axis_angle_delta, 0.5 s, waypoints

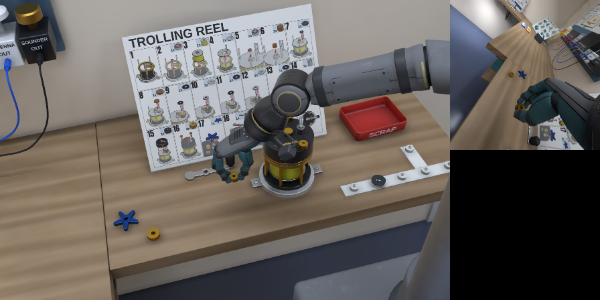R 422 220 938, -1 -1 -100, 28 96 -1, 10, tips 13 28 104, 20 50 105, 6 51 105. Base. Camera -220 350 1658, 70 -13 -70, -23 -97 -6

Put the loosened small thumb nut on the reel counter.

position: -1.7 1.4 -5.6; rotation: 0.00 0.02 -1.00 21.5; gripper: 0.0; thumb: 0.2 1.4 -0.5; index: -0.2 -0.6 -0.2; middle: -0.1 -0.6 -0.3
base: 0.0 0.0 0.0
